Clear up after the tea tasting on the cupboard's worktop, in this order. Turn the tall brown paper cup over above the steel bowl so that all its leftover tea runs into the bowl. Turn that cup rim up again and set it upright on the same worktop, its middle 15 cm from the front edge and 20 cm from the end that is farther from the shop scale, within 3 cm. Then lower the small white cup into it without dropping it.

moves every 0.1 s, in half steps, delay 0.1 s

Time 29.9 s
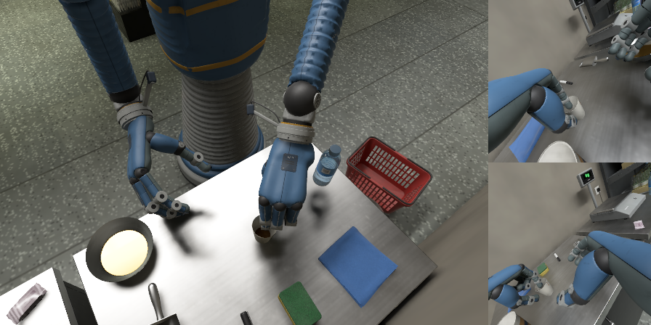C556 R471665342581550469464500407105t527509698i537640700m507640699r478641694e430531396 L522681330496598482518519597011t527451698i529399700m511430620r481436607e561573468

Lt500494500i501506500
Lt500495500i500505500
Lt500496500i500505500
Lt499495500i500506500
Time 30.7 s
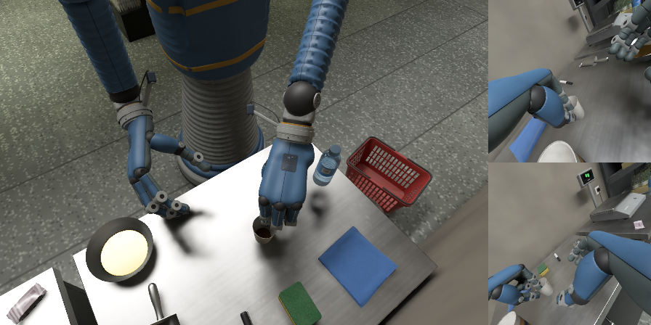C556 R471665342581550469464500407105t527509698i537640700m507640699r478641694e430531396 L522681330496598482518519597000t527439698i530412701m511430620r481436607e561573468

Lt500499499m500500498r500499497
Lm500500497
Lm500500497r500500497
hold
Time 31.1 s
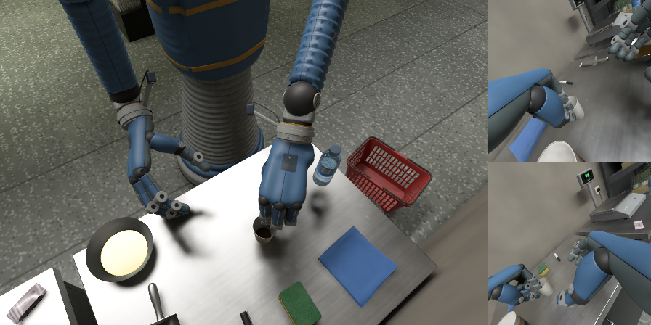C556 R471665342581550469464500407105t527509698i537640700m507640699r478641694e430531396 L522681330496598482518519597000t526438698i530412700m511430618r481435604e561573468

hold
L497490508
L497486508
L498474507e506518500
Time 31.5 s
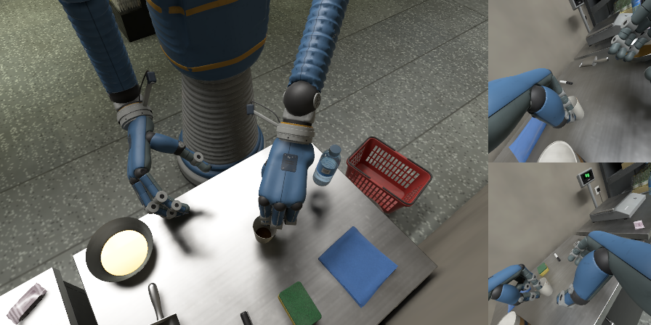C556 R471665342581550469464500407105t527509698i537640700m507640699r478641694e430531396 L522681330496598482518519597000t526438698i530412700m511430616r481435603e561572468

L498460507500496500500e501502501
L500442508500492500500e489474502
L498428513500486500500e477450505
L496416520500480500500e474436507
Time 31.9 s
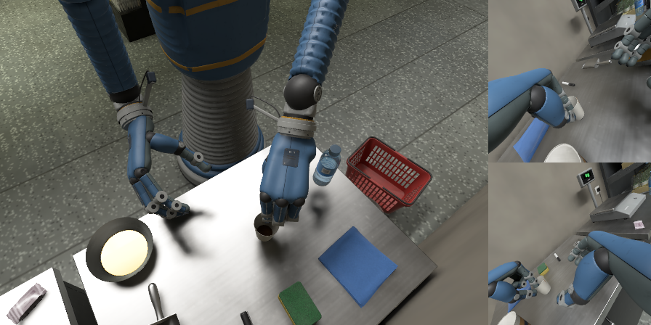C556 R471665342581550469464500407105t527509698i537640700m507640699r478641694e430531396 L522675330496598481516519597000t526438698i530412700m511430616r481435603e561567469

L500408527500474497500e478430512
L504408537500470497500e489432518
L505416547501466499500e505444520
L510426558501462499500e520456522
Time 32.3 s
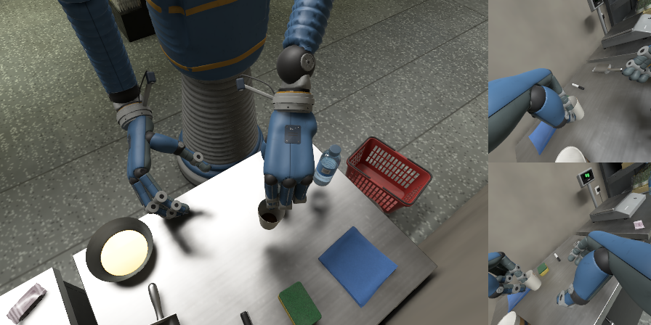C556 R471665342581550469464500407105t527509698i537640700m507640699r478641694e430532396 L523659333499598480500520598000t526438698i530412700m511430616r481435603e555547472

L514436571503460500500e532464523
L521454584504458499500e543478520
L520470593506460500500e535482517
L522488591506462500500e514482512
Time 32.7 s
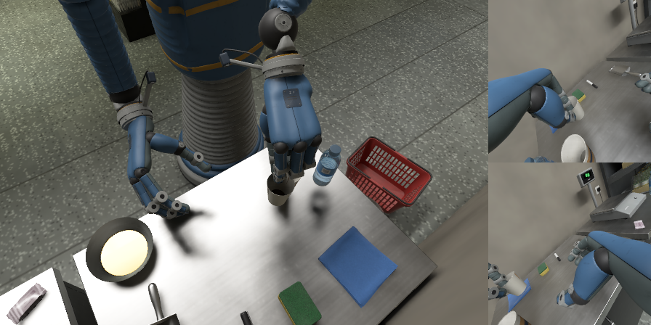C556 R471665342581550469464500407105t527509698i537640700m507640699r478641694e430532396 L526647345504598479474521594000t526438698i530412700m511430616r481435603e559534479

L522500586506466500500e494482508
L518508573507470499500e487492501
L516512559507476499500e487502495
L512512543507482499500e489510491
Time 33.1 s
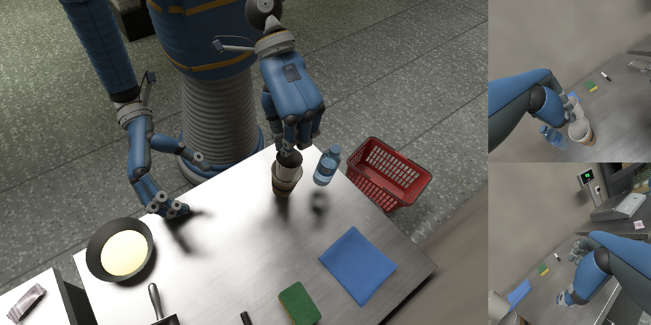C556 R471665342581550469464500407105t527509698i537640700m507640699r478641694e430532396 L530646361508598480453521585000t526438698i530412700m511430616r481435603e560527483

L509510530506488497500e491514490
L505504517
L501500510
hold
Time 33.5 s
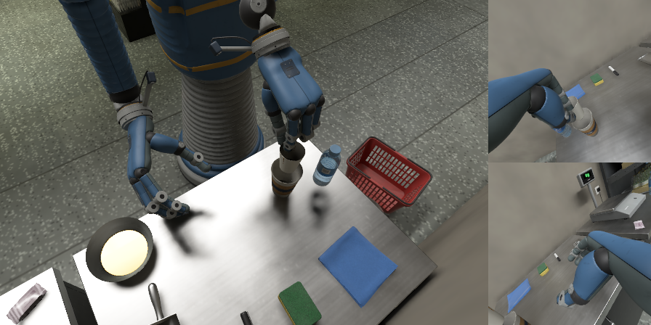C556 R471665342581550469464500407105t527509698i537640700m507640699r478641694e430532396 L532648367510598483445520581000t526438698i530412700m511430616r481435603e559526483

hold
hold
hold
hold
